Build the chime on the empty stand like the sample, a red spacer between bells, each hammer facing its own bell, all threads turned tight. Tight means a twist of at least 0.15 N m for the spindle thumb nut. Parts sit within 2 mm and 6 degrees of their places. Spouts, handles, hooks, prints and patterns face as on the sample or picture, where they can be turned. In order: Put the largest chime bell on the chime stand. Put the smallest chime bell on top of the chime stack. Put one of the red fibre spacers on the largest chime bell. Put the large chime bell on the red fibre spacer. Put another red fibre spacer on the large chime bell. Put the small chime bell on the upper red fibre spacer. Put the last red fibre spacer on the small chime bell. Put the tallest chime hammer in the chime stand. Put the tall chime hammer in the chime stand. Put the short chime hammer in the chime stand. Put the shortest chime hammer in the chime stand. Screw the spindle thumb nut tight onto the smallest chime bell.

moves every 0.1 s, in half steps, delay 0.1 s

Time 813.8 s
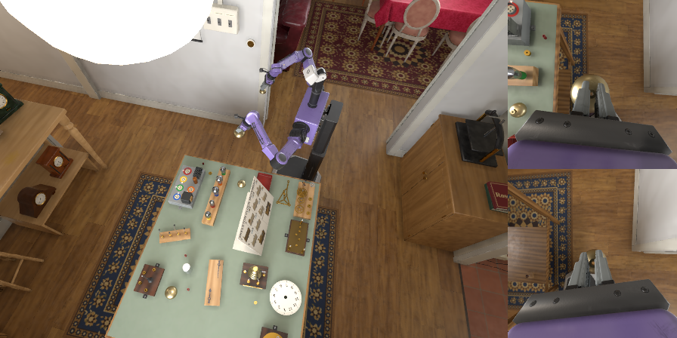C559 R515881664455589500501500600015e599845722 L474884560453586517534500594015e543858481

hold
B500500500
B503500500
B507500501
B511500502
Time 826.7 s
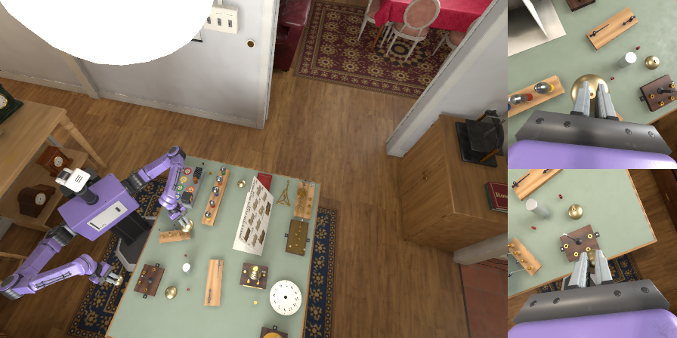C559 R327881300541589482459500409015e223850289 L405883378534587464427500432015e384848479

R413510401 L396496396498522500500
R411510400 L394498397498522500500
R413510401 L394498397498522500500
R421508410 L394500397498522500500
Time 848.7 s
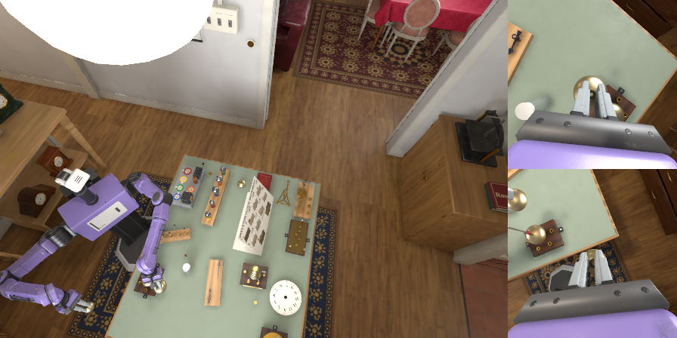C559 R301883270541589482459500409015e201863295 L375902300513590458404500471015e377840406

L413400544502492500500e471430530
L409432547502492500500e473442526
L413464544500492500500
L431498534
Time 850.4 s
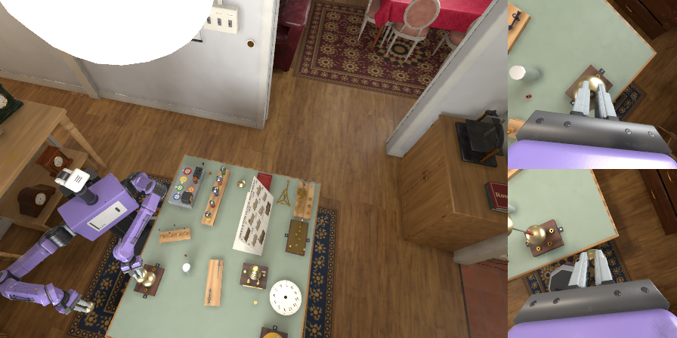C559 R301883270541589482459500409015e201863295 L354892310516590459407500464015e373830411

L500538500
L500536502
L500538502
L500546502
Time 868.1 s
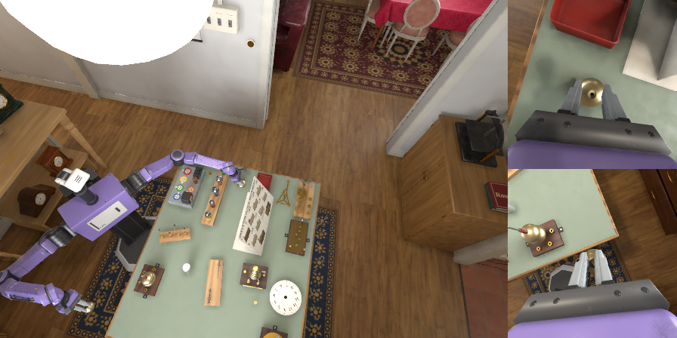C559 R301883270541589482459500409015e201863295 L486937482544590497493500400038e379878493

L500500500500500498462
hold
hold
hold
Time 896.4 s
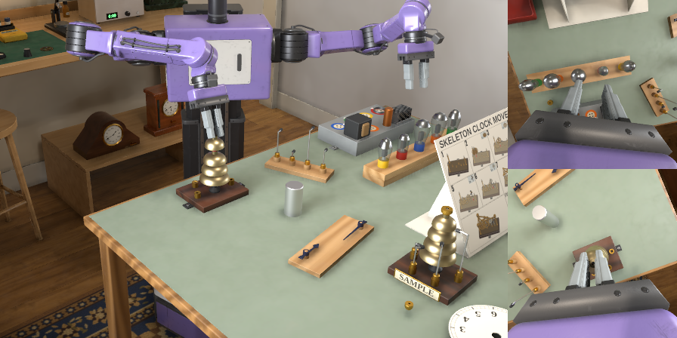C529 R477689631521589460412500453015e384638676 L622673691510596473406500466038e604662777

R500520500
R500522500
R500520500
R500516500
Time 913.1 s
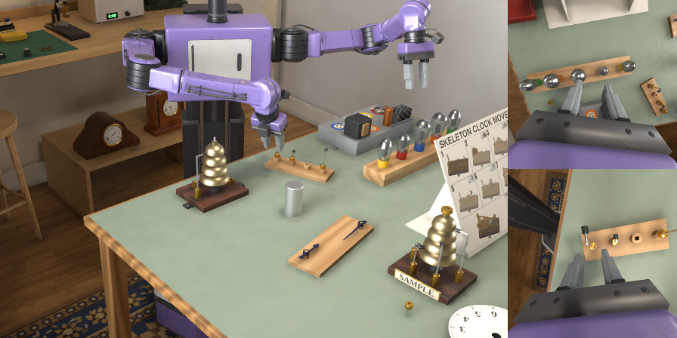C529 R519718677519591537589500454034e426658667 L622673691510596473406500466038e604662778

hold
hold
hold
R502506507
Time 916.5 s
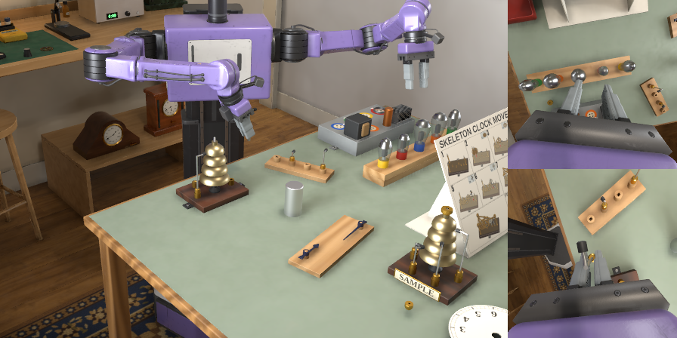C529 R495703667536591519547500412013e390651670 L622673691510596473406500466038e604662778

R403490447500552500500
R401502446500552500500
R404512443500552500500
R405524441500552500500
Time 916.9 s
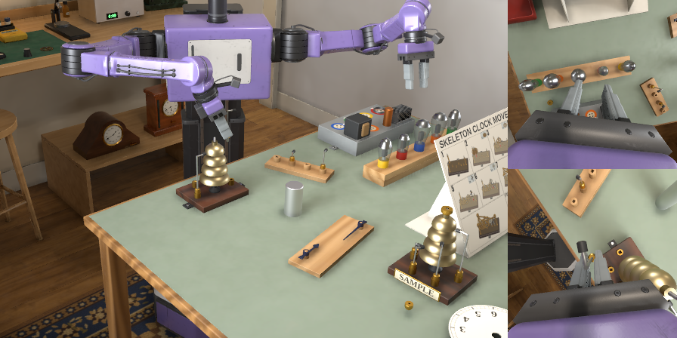C529 R480701659540591508521500402013e375652677 L622673691510596473406500466038e604662778

R411534438500552503500
R419548438500552503500
R428558437500550500500
R441564440500548500500
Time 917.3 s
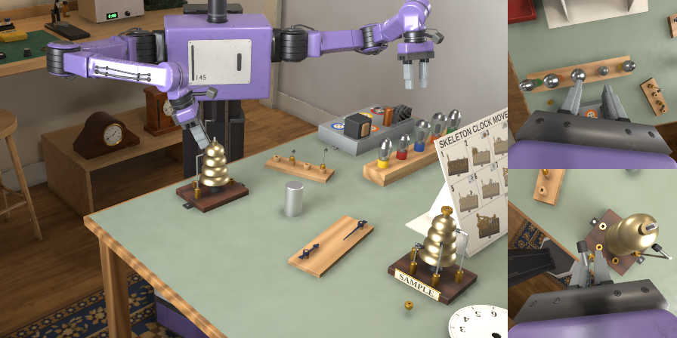C529 R466707649541591497492500400013e365655683 L622673691510596473406500466038e604662778

R452564448500542500500
R468556461499532502500
R481546473499524502500
R490534484
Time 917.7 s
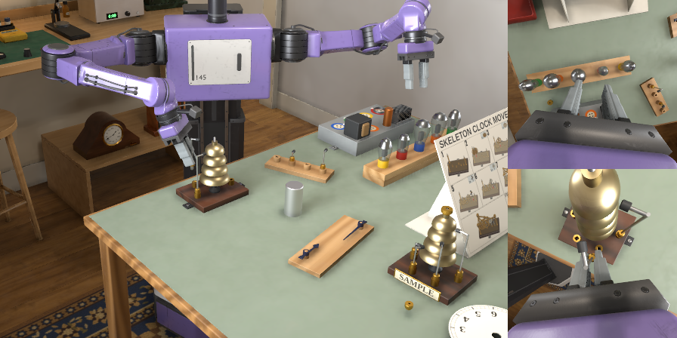C529 R458717641539591488471501404013e362658685 L622673691510596473406500466038e604662778

R497524492
hold
R500506500
hold
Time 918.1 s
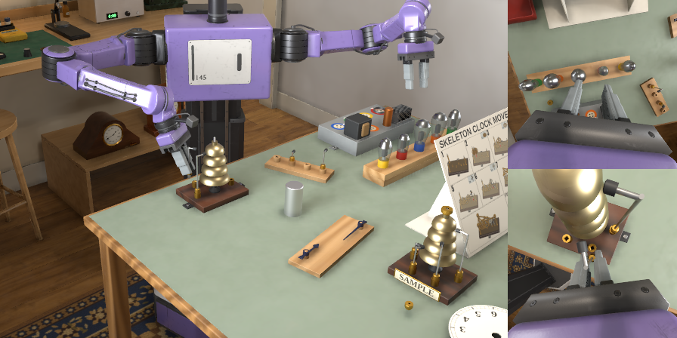C529 R458720640538591486466500406013e363659685 L622673691510596473406500466038e604662778

hold
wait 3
R504500498
R511500496
R519502493
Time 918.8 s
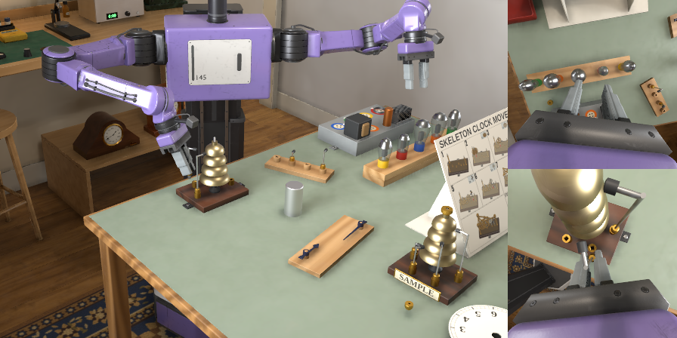C529 R458720640538591486466500406013e363659685 L622673691510596473406500466038e604662778

R523502491
R519502493
R512504495
R505506497
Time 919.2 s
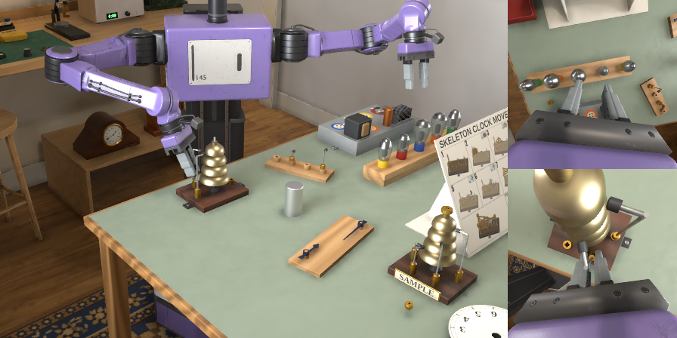C529 R461721638538591486466500406013e366659682 L622673691510596473406500466038e604662778

R503510500
R500514500
R500518500
R500522500
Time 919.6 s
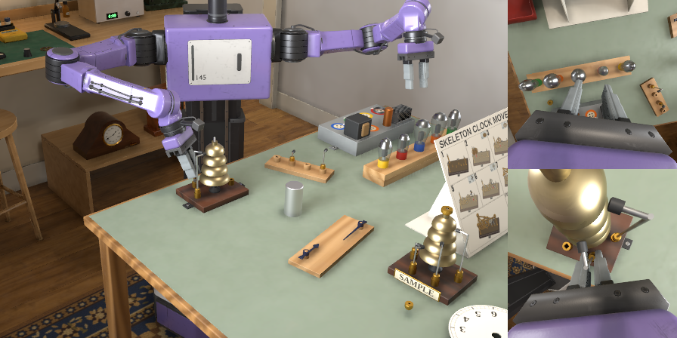C529 R462722638538591486466500406013e366660682 L622673691510596473406500466038e604662778

R500522500
R499526502500498500500
R499526502
R500526500
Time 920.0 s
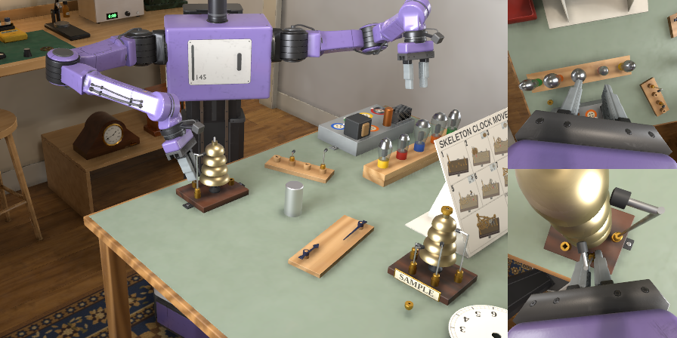C529 R462725638539591486467499406013e366661682 L622673691510596473406500466038e604662778

R500522500
hold
hold
hold
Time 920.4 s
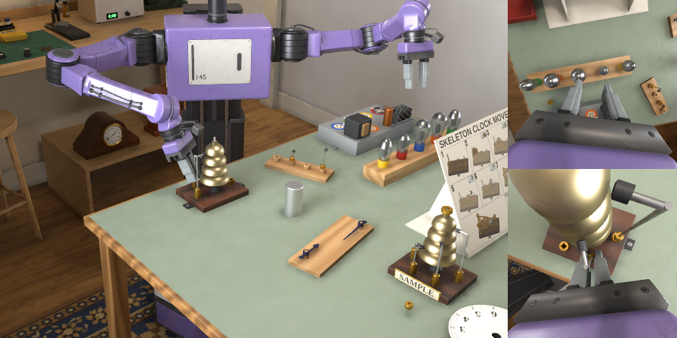C529 R462725638539591486467499406013e366661682 L622673691510596472406500466038e604662778

R499514502 L495502493500496500500
R499510502 L489502491500490500500
R499506502 L476502485501480498500
R500502500502500501521 L466502481501470498500
L454506476500462497500
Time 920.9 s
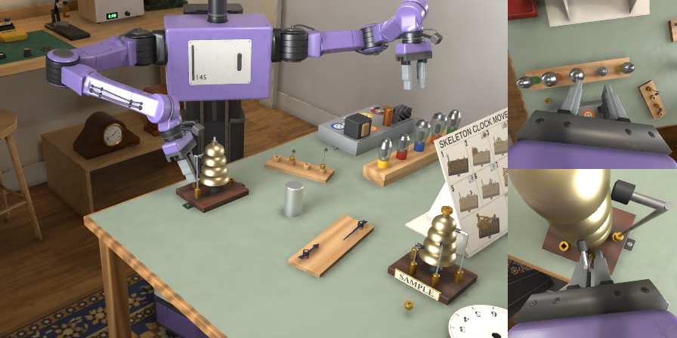C529 R462725638539591486467500406015e366661682 L619673689513596474409501458038e604662776

R497500500 L447508473500454497500
R489494504 L441512470500450497500
R478488507 L441514470500448497496
R464478508500504500500 L441518470500448497500
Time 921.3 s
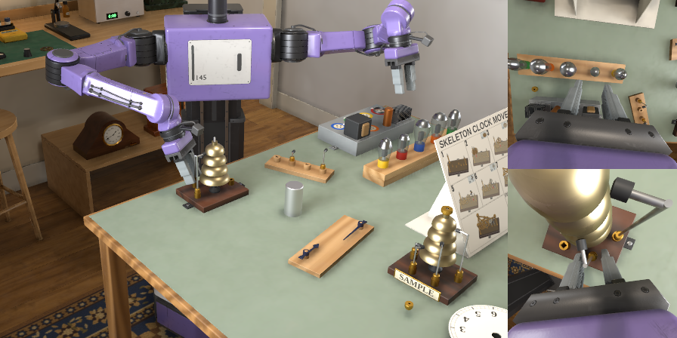C529 R461725639539591486467500406034e365660683 L611675685521595478423502436035e605661771

R452468506500508500500 L440520472498448496500
R442450500500516500500 L440522472498448496500
R436432492502522501500 L441524473498448496500
R427412484502530501500 L441526473500448497500
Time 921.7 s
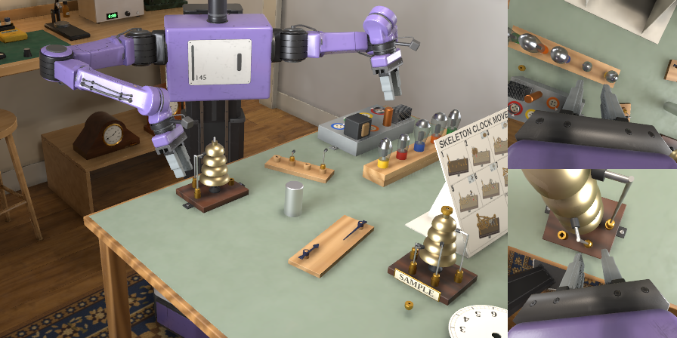C529 R452718639538591484461500408034e359658689 L601678680528595485445503417034e607660763

R419398480502536501500 L443528474500448497500
R413388478500540500500 L443530474500448497500
R409384477500542500500 L443530474500448497500
R408382478500542500500 L443534474500448497500
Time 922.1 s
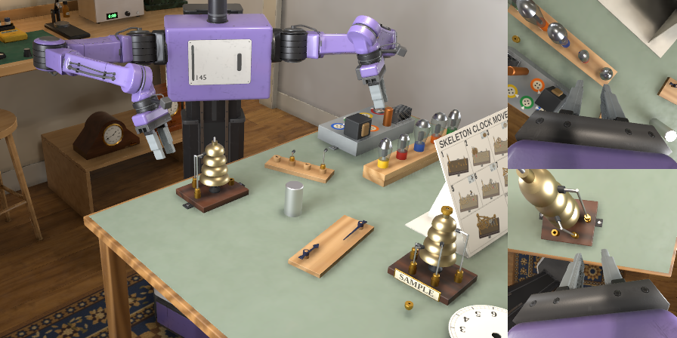C529 R439701636534591476443500418034e352654697 L592683676533594494471504404034e607659752

R405384478500542500500 L443534474500448497500
R401386477500542500500 L444536476500448497500
R396394476500542500500 L444536476500448497500e485490432
R396410476502540501500 L443538477500448497500e483482435
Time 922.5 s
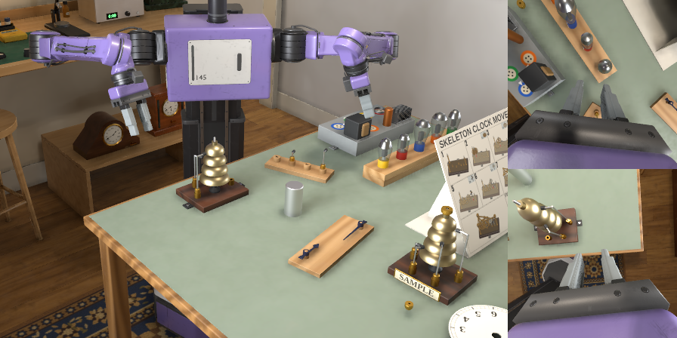C529 R424683632528591469426500433034e349652705 L583688672535594504499504400034e605658740

R401428477502536501500 L443538477500448497500e480482435
R419452480502526501500 L446540477500448494500e479486436
R441474486500518500500 L447542478501448496500e477494438
R465488491500510500500 L447542478498448496500e476494442
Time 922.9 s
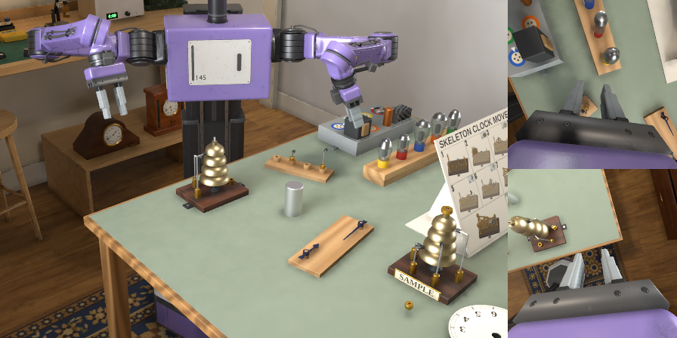C529 R410674629522591466416500446034e347652708 L575694668535593514528504404034e602655730

L447544478500448497500e475498444
L447544478498448496500e472500444
L446546480500448497500e472504447
L446548480500448497500e471506448
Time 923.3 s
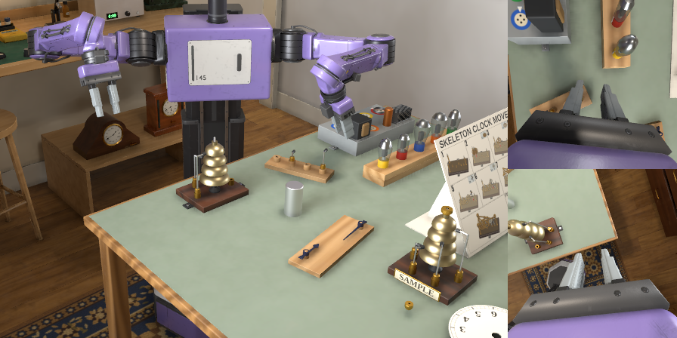C529 R408673628522591465415500448034e347652709 L566701665532592523554503416034e597655720

L447548478500448497500e470508450
L449548479498448496500e471516454
L449548479497448497500e471522457
L453548481497452497500e475530462
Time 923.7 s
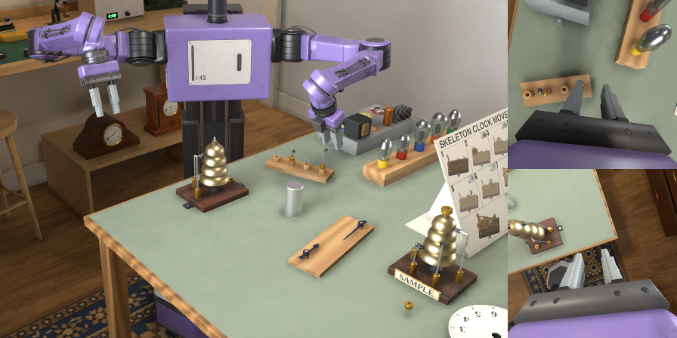C529 R408673628522591465415500448034e347652709 L558709662526591532575501434034e593657713

Re501506496 L459544483498456499500
L469540487498466499500
L478538492500476500500
L488532495
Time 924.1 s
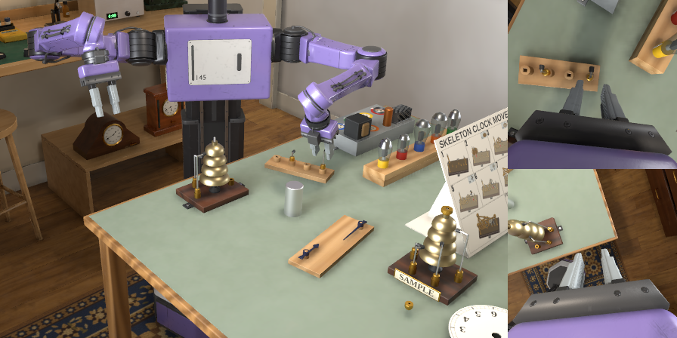C529 R408673628522591465415500448034e347653708 L552715659520591536587500452034e589662708

L494526498500494500500
L497518500
hold
hold
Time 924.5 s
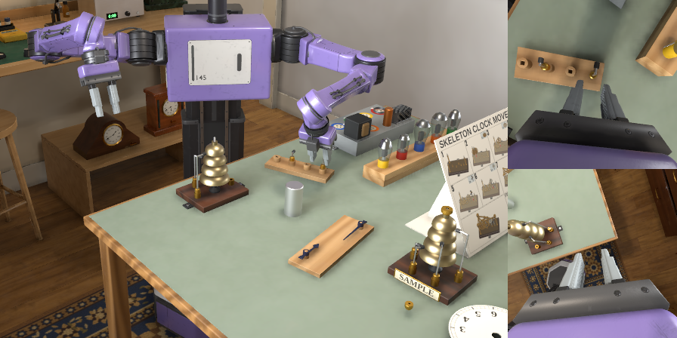C529 R408673628522591465415500448034e347653708 L552719659519591536589500454034e589665708

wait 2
L503506505
L508512512
L512522523
L515530532
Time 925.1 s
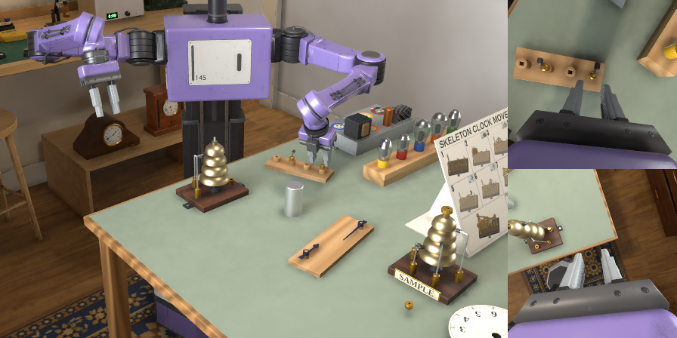C529 R408673628522591465415500448034e347653708 L552720660519591536589500454034e590665709

L513534530
L512532523
L507526514
L503520505
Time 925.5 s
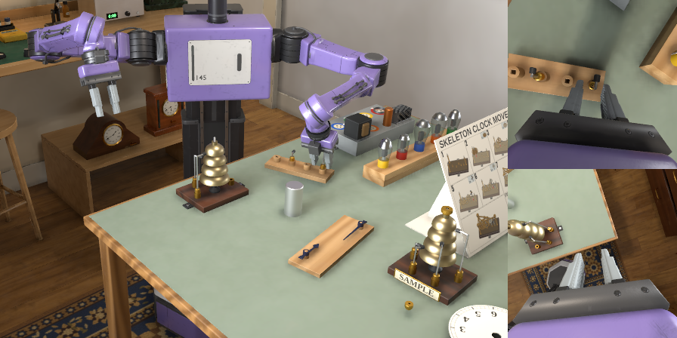C529 R408673629522591465415500448034e347653708 L554725664519591536589500454034e593668713

L500512503
hold
hold
L500502500500500500466
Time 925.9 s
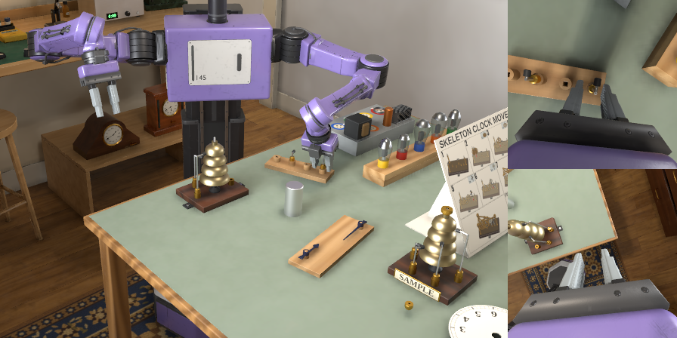C529 R408673628522591465415500448034e347653708 L554727665519591536589500454034e593669713

hold
hold
hold
L500500500
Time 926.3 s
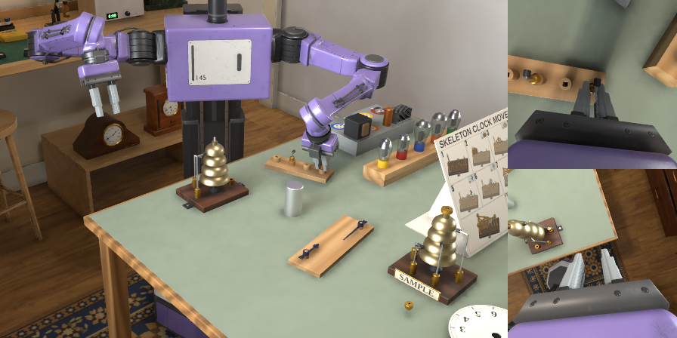C529 R408673628522591465415500448034e347653708 L554727665519591536589500454014e593669713

L500494500
L500484500
L497472500500502500500
L494464500500506500500
L487462499500516500500
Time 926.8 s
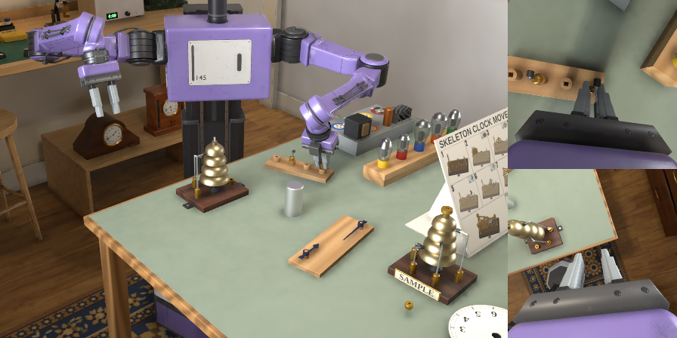C529 R408673628522591465415500448034e347653708 L554723665519591536588500453014e593667713

L479464497500524500500
L470462495500534500500
L463462494500542500500
L458460493500548500500
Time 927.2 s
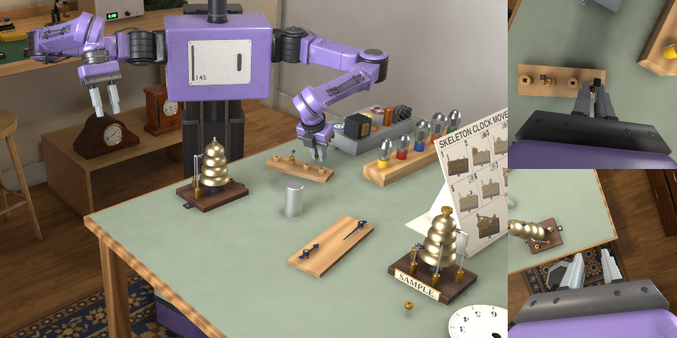C529 R408673628522591465415500448034e347653708 L550717664525591532579500439014e591663710

L454460492500550500500
L451462492500550500500
L448464492500550500500
L447466491500550500500
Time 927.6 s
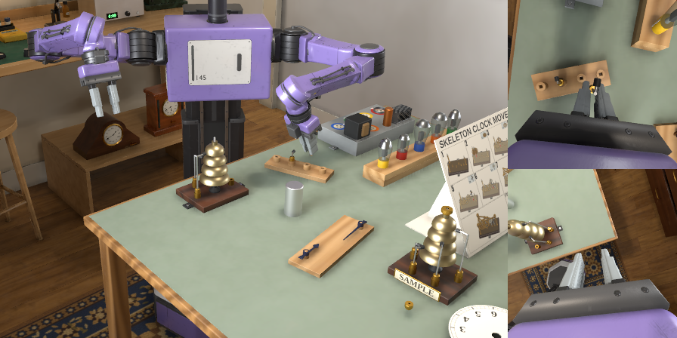C529 R408673628522591465415500448034e347653708 L543711663532591525560500420014e587657706

L447468491500550500500
L445470490500550500500
L444472491500550500500
L441476491500550500500
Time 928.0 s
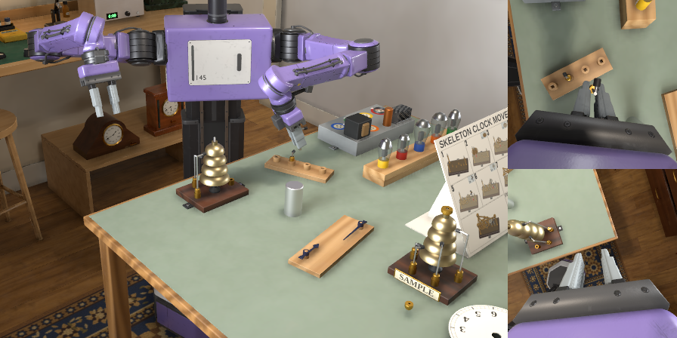C529 R408673628522591465415500448034e347653708 L534706661538591515536500407014e581652702

L440478490500550500500
L440480490500550500500
L437482490500552500500
L437488490500552500500
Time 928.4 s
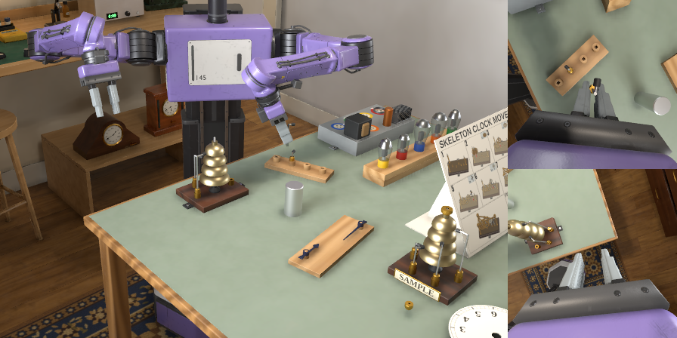C529 R408673628522591465415500448034e347653708 L524703660541591504509500400014e576648698

L435490489499550502500
L435494489499550502500
L434496490499550502500
L434500490500552500500
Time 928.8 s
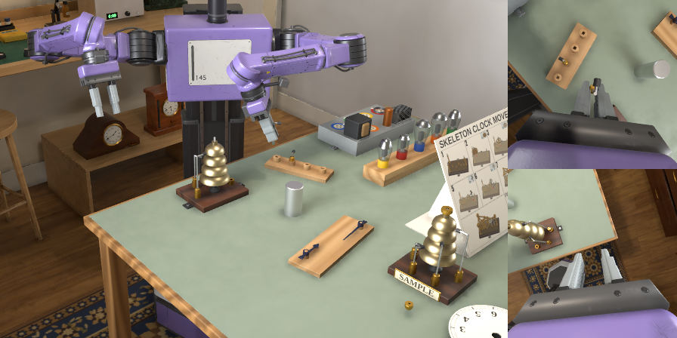C529 R408673628522591465415500448034e347653708 L515701658540591494484500401014e571647695

L434504490500550500500
L434508490500550500500
L434510490500550500500
L434514490500552500500
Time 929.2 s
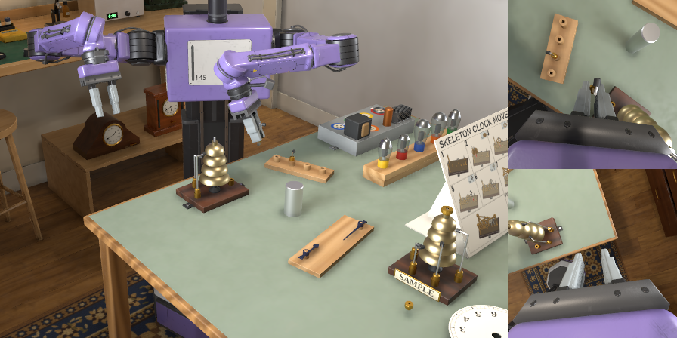C529 R408673628522591465415500448034e347653708 L504702656537591482455500411014e563646691

L434518490499552502500
L434522490499550502500
L436524492499550502500
L436526492500550500500
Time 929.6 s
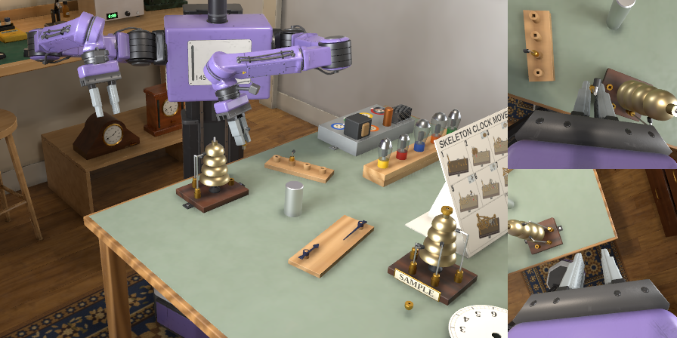C529 R408673628522591465415500448034e347653708 L493705655530591472432500427014e558648689

L438530492500550500500
L440532493500550500500
L441536494500550500500
L441538494499552502500
